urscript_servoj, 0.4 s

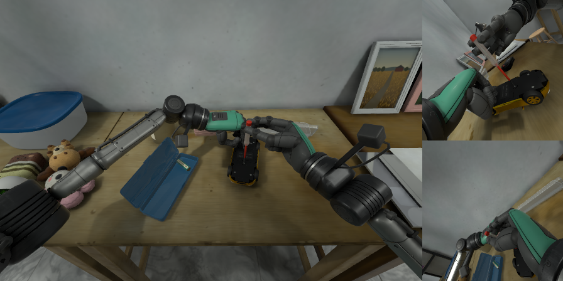R joints 24 40 -23 129 23 -25 112, 552 -50 165, 32 95 0, 95 -32 -7, 6, tips 14 36 124, 23 56 126, 7 58 126, -11 43 56, -22 42 51. L joints 73 24 -55 74 108 -55 -62, 613 -47 52, 7 -48 -87, -8 87 -49, 0, tips 21 -44 81, 17 -49 125, 6 -43 74, -10 -40 66, -23 -39 60. Torso joints 122. Base. Head 5 25. Camera 220 8 419, 74 7 -66, 8 -100 -2
servoj([0.4211, 0.6983, -0.4000, 2.2430, 0.4008, -0.4383, 1.9542]) # right
rq_move(240) # right
set_thumb([0.014, 0.036, 0.124]) # right
set_index([0.023, 0.056, 0.126]) # right
set_middle([0.007, 0.058, 0.126]) # right
set_ring([-0.011, 0.043, 0.056]) # right
set_little([-0.022, 0.042, 0.051]) # right
servoj([1.2756, 0.4210, -0.9529, 1.2905, 1.8870, -0.9597, -1.0810]) # left
rq_move(255) # left
set_thumb([0.021, -0.044, 0.081]) # left
set_index([0.017, -0.049, 0.125]) # left
set_middle([0.006, -0.043, 0.074]) # left
set_ring([-0.010, -0.040, 0.066]) # left
set_little([-0.023, -0.039, 0.060]) # left
set_torso([0.122])
set_base([0.000, 0.000, 0.0000])
set_head([0.0806, 0.4293])

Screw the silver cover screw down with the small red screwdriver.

servoj([0.3983, 0.6574, -0.3833, 2.2520, 0.3522, -0.4656, 1.9571]) # right
rq_move(255) # right
set_thumb([0.019, 0.064, 0.112]) # right
set_index([0.021, 0.041, 0.120]) # right
set_middle([0.005, 0.043, 0.119]) # right
servoj([1.2723, 0.4124, -0.9611, 1.2733, 1.8799, -0.9599, -1.0893]) # left
set_index([0.017, -0.044, 0.123]) # left
set_ring([-0.010, -0.041, 0.066]) # left
set_little([-0.022, -0.038, 0.060]) # left
set_base([0.000, 0.000, -0.0001])
set_head([0.0777, 0.4292])
